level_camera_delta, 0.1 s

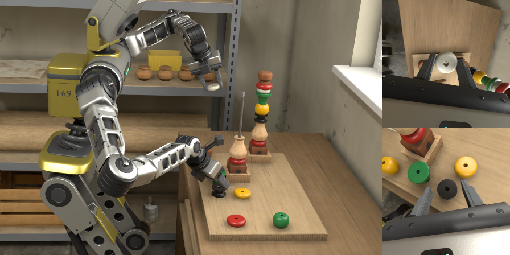R 126 845 1666, 49 74 46, 68 0 -73, 60. L 110 651 2028, 35 91 24, 94 -34 -8, 44. Base. Camera 921, 2 37 93, 100 -5 0

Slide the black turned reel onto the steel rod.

R501503501 L500500500500500500490 B500500500
